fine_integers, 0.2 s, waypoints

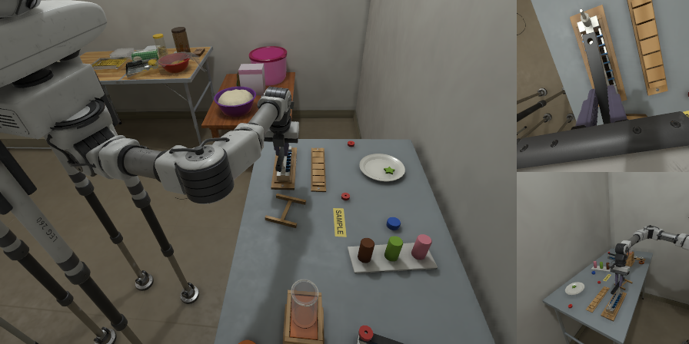R 608 351 120, -5 24 -97, 99 15 -1, 17. Base. Camera 859 -423 736, -31 69 -65, 94 34 -9
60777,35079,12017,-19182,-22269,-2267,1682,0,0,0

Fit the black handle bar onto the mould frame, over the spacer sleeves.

60069,39186,12015,-18531,-22697,-2291,45,-18,-23,-2
